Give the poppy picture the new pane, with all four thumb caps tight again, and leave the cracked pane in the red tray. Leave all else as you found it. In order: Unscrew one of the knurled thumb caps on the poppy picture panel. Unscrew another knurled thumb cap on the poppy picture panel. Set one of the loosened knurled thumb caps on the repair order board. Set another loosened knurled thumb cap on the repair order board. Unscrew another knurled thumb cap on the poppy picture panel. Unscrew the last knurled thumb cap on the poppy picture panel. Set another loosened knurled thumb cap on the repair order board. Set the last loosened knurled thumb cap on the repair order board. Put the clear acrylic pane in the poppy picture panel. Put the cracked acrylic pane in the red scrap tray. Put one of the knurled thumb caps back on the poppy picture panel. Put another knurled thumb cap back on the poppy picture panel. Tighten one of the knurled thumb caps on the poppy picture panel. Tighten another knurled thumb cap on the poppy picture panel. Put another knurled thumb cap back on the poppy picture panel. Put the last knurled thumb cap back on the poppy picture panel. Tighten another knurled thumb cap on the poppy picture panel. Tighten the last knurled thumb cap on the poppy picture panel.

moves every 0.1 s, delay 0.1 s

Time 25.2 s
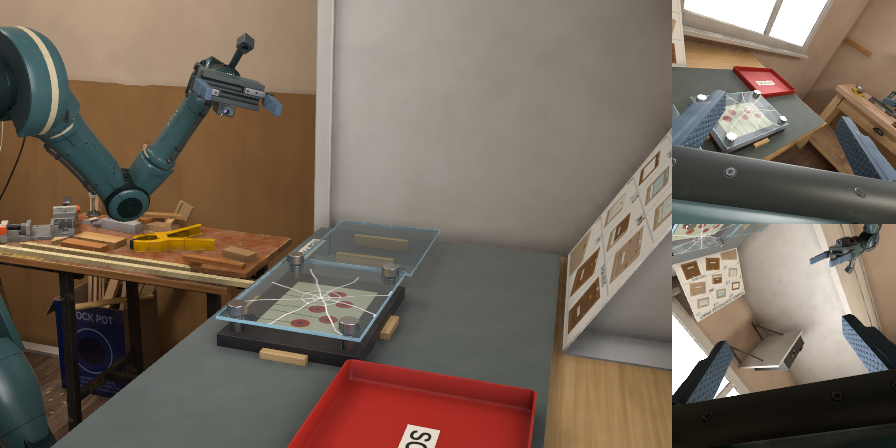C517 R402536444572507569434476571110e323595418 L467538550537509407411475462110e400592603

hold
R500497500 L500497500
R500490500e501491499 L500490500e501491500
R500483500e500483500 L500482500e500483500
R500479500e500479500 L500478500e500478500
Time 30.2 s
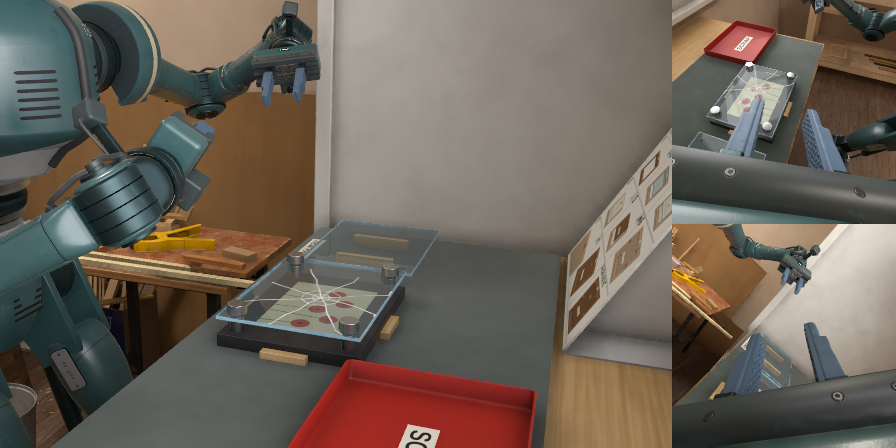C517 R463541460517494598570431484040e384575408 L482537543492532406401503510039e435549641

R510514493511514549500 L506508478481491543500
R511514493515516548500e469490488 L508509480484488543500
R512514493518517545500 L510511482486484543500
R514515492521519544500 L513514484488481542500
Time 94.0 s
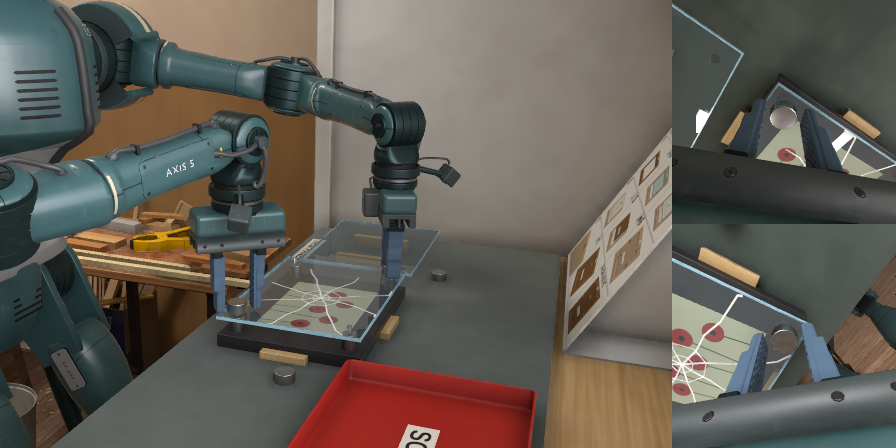C517 R474593467500600500404500474035e424549413 L525593505500600500496500400035e484534568

R500500500500534500500 L500500500499534500500
R500500500500512500500 L500500500499512500500
R500500500
hold
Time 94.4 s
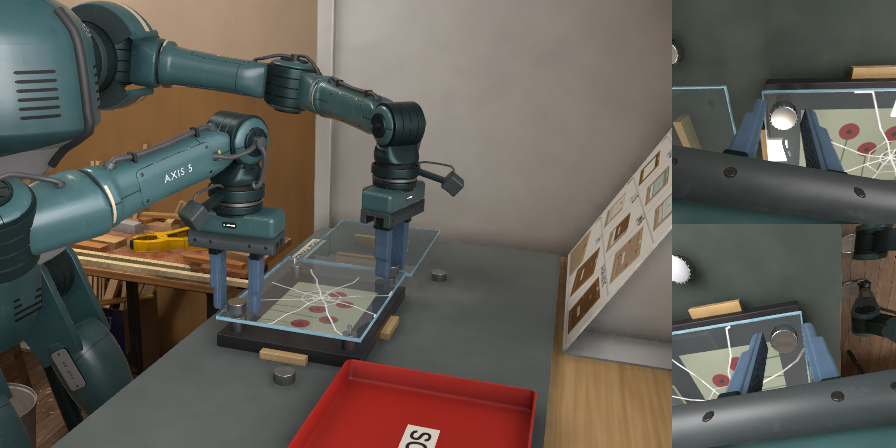C517 R474593467500600500403500526035e423552414 L525593505500600500446500416035e484533569

hold
hold
R500500500500500500464 L500500500500500500464
hold
hold
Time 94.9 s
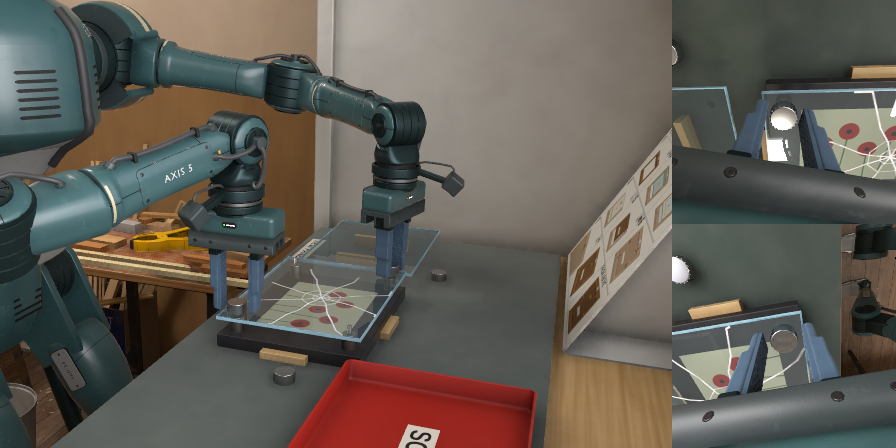C517 R474593467500600500403500526035e423552414 L525593505500600500446500416024e484533569

hold
hold
hold
hold
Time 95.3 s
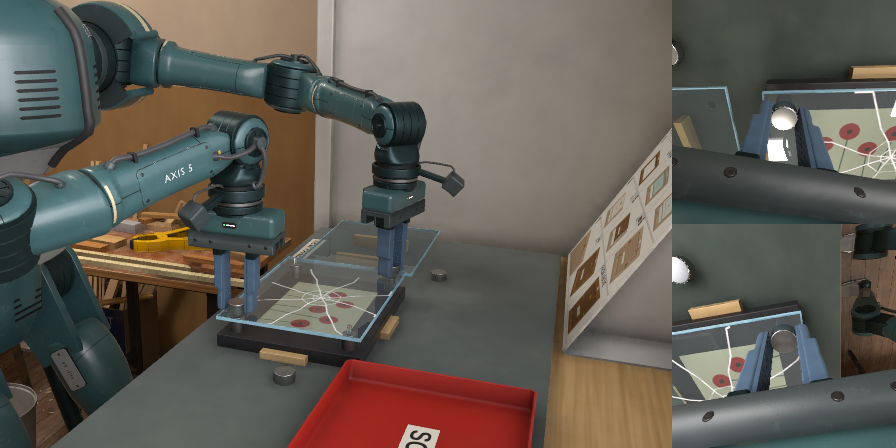C517 R474593468500600500403500526024e423552414 L525593505500600500446500416024e484533569

hold
R500500500500487500500 L500500500500487500500
R500500500500463500500e502491497 L500500500500463500500
R500500500500447500500 L500500500501447500500
R500500500501442500500 L500500500501442500500
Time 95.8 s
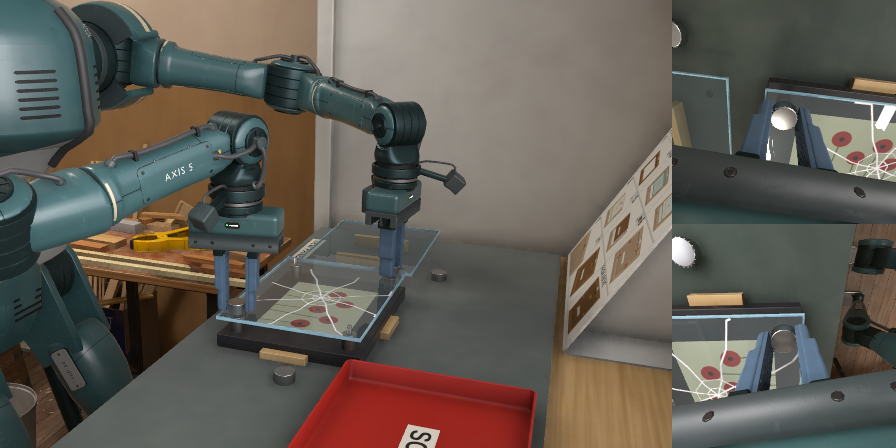C517 R474593468500600500400500501024e424550413 L525593505500600500469500405024e484533569

R500500500501440500500 L500500500501440499500
R500500500501441499500 L500500500501441499500e500500500
R501500500501441499500 L500500500501441500500
R501500500501441500500e502489497 L500500500501441500500
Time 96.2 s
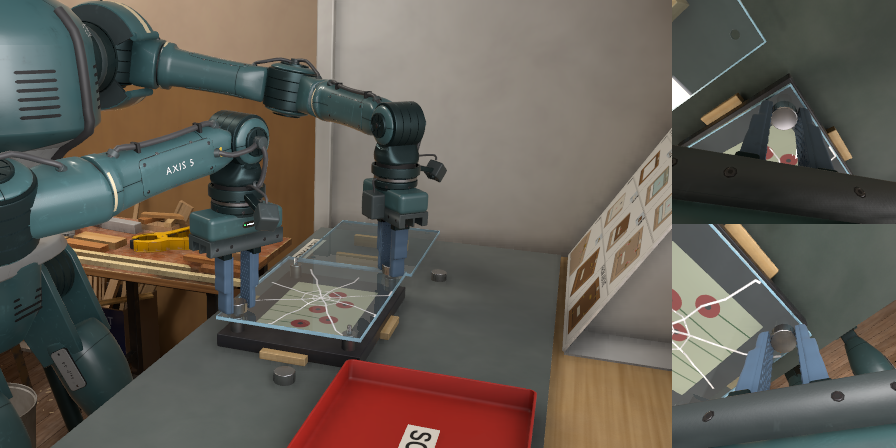C517 R474593467500600500444500417024e424546412 L525593505500600500562500421024e484534569

R501500500501441500500 L500500500501441500500
R501500500501441499500 L500500500501441500500
R501500500501441499500 L500500500500440500500e500501500
R501500500501441500500 L499500500500441500500
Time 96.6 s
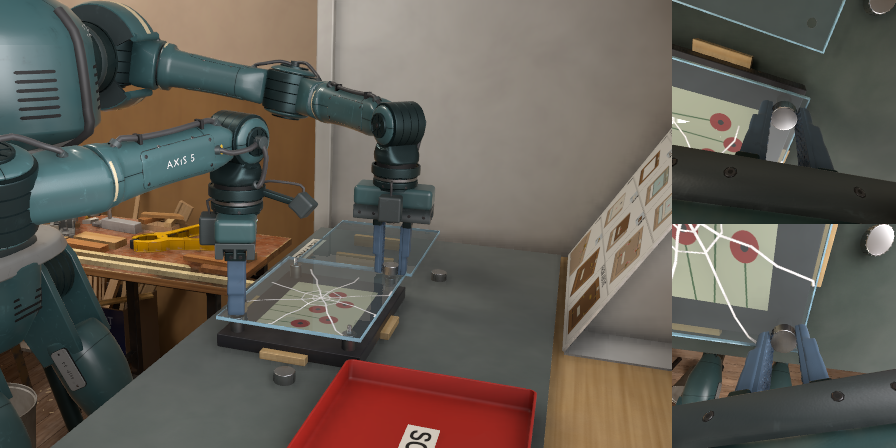C517 R474593467500600499529499404024e425542411 L525593505500600500600500498024e484536568

R501500500501440500500 L499500500501441500500
R501500500501441500500 L499500500501441500500e500501499
R501499501502441500500 L499500500500441500500
R500499501502441500500e501491498 L499500500500441500500
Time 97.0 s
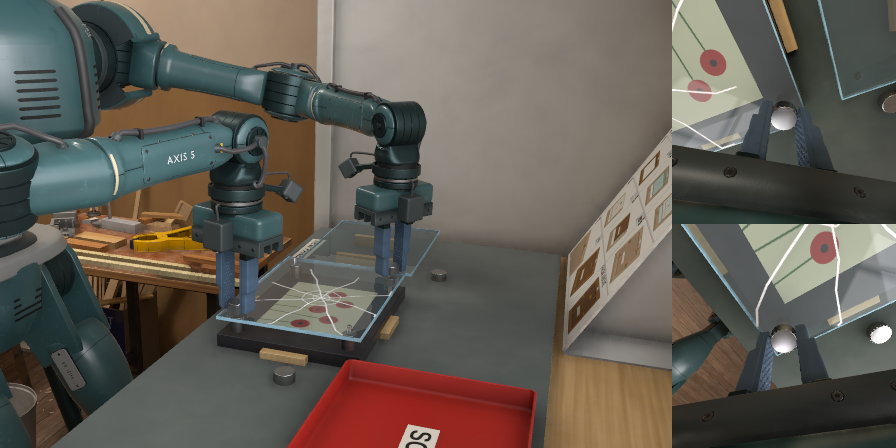C517 R474593467500600499593500463024e425540410 L525593505500600500564500577024e484537568

R500499501501442500500 L499500500501442500500
R500499501501440499500 L499500500501440500500
R500499501501441499500 L499500500501441499500e500501499
R500499501501441500500 L499500500501441499500
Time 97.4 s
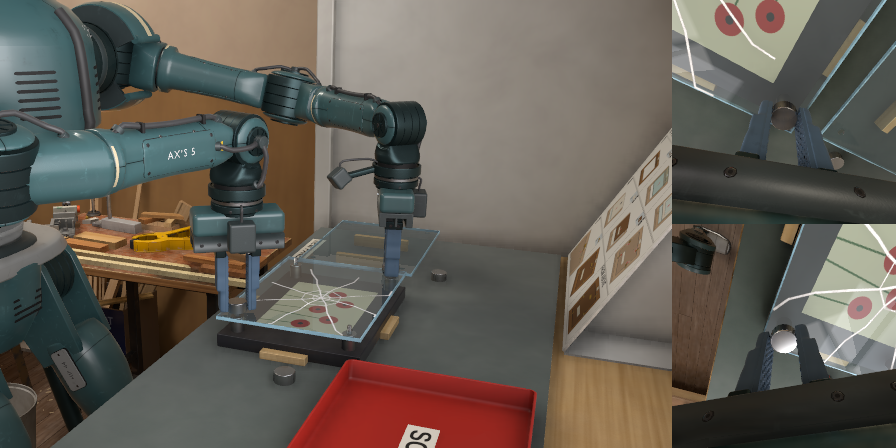C517 R474593467500600500592500538024e426537410 L525593505500600500492500600024e483538568

R500499501501441500500 L499500500501441500500
R500499500501441499500 L499500499500441500500
R500499500501441499500e501493499 L499500499500442500500e500502498
R500500500501441500500 L500500499500442500500
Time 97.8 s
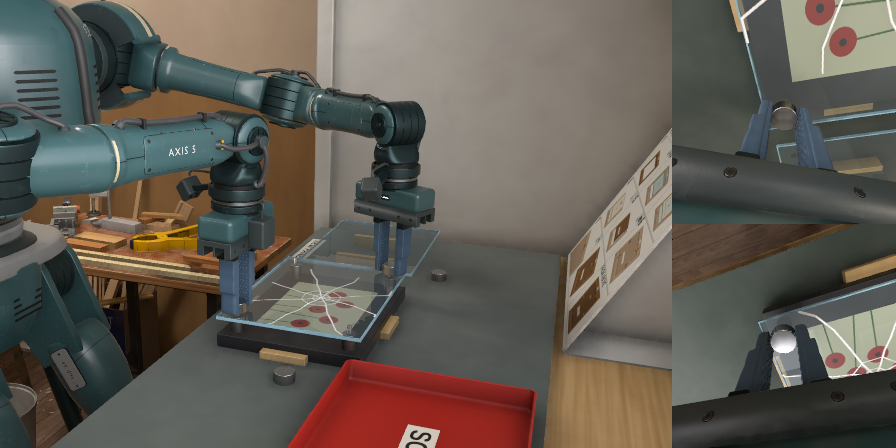C517 R474592467500600500518500598024e426534410 L525593505500600500412500547024e483540568

R500500500501454500500 L500500500500454500500
R500500500501478500500 L500500500500477500500
hold
hold
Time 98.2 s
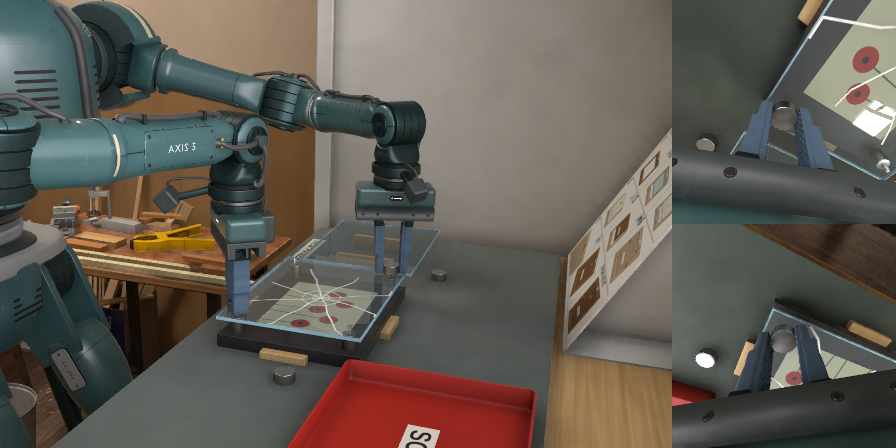C517 R474592467500600499466501594024e426533410 L525593505500600500400500496024e483541568

R500500500501500500512 L500500499500500500512
hold
L500500500
hold
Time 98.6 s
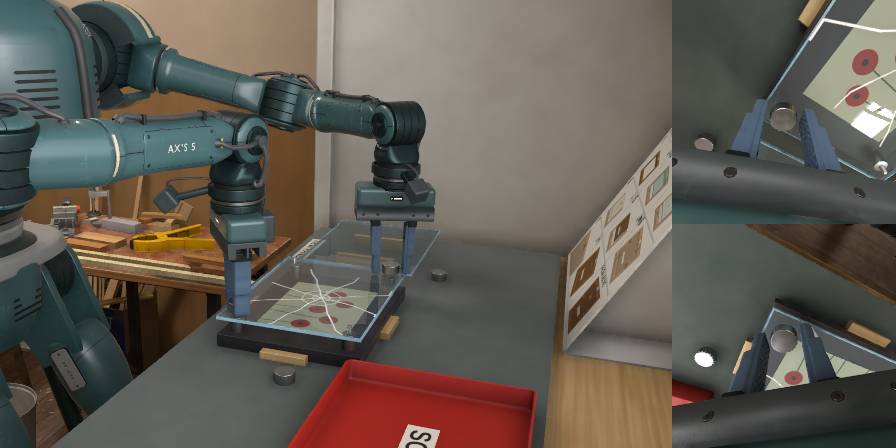C517 R474592467500600500466500594035e426534410 L525593505500600500400500496036e483541568

R500500500500504500500 L500500501500504500500
R500500500500525500500 L500500500500525500500
R500500500500547500500 L500500500500547500500
R500500500499557501500e500502501 L500500500500557500500e502494501
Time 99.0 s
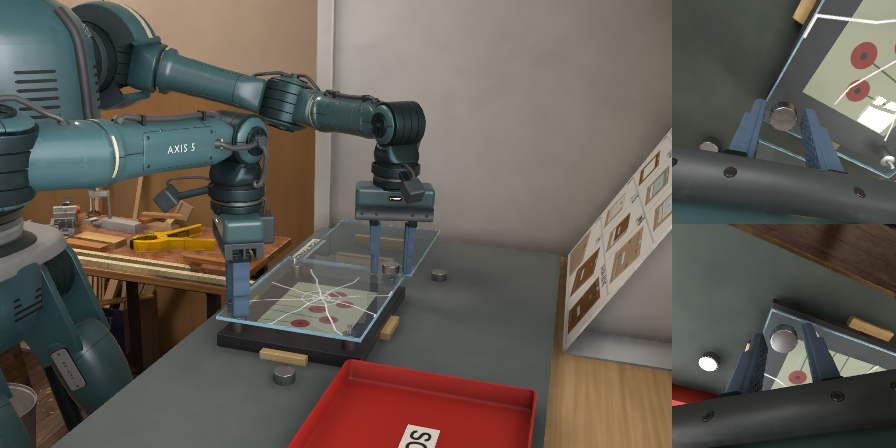C517 R474592467500600500491500600036e426535410 L525593505500600500402500521036e483540568

R500500500499559501500 L500500500500559501500
R500500500499559500500 L500500500500559501500
R500500500500558500500 L500500500499559500500
R500500500500558500500 L500499500499558500500e501494503
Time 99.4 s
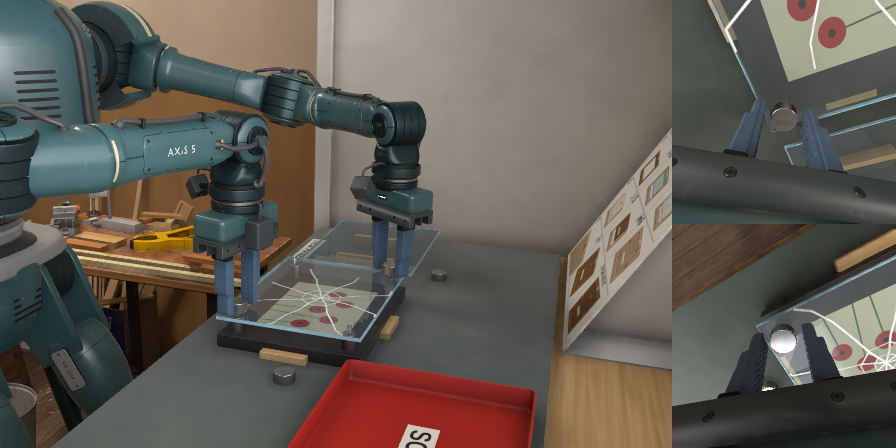C517 R474592467500600500563500578036e426536410 L525593505500600500445500584036e483539568

R500500500499559501500 L500500501500559500500
R500500500499559501500e500503501 L500500500500559500500
R500500500499559500500 L500500499500558501500
R500500500499559500500 L500499500500559501500
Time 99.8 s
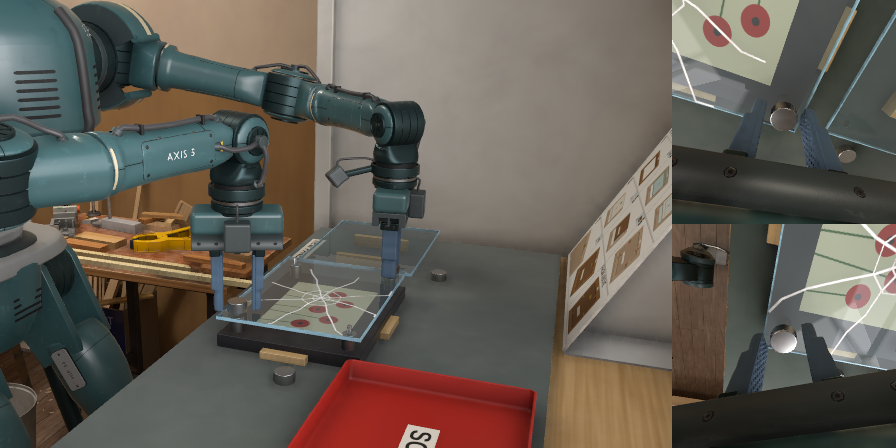C517 R474592467500600500600500490036e425539410 L525593505500600500540500592036e484537568

R500500500500559500500 L500500500500560501500
R500500501500559500500e499505501 L500500500499559500500e502495501
R500500500499559501500 L500500500499559500500
R500500500499558501500 L500500501500558500500
